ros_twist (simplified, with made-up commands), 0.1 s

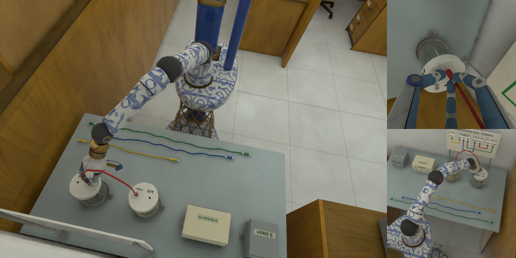R 725 -319 183, 46 -25 -85, 78 -35 52, 12, tips 0 -21 146, 8 5 145, -10 5 146. Base. Camera 951 82 1102, -52 -4 -85, -19 98 7

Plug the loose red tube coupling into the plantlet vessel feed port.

twist: {linear: {x: -0.003, y: 0.003, z: -0.018}, angular: {x: 0.00, y: 0.00, z: 0.00}}
gripper: {position: 0.012}
thumb: {thumb_x: 0.000, thumb_y: 0.000, thumb_z: 0.000}
index: {index_x: 0.000, index_y: 0.000, index_z: 0.000}
middle: {middle_x: 0.000, middle_y: 0.000, middle_z: 0.000}
cmd_vel: {linear: {x: 0.000, y: 0.000}, angular: {z: 0.00}}
